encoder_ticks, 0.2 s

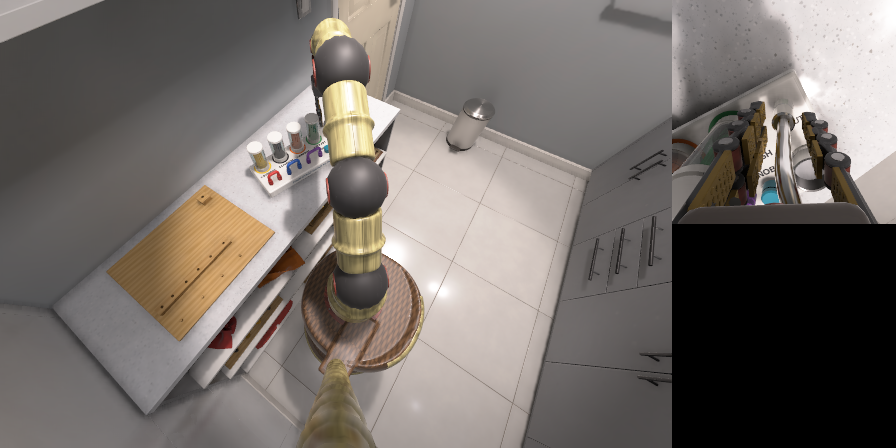R joints 49 36 20 60 0 64 -5, 517 -551 104, 0 0 -100, -69 -73 0, 36. Torso joints 174. Base. Camera 13 131 795, 25 -37 -89, -83 -55 0
2600,2454,2275,2731,2045,2777,1991,36,174,0,0,2048

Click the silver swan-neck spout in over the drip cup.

2601,2435,2257,2727,2045,2814,1950,76,174,0,0,2048
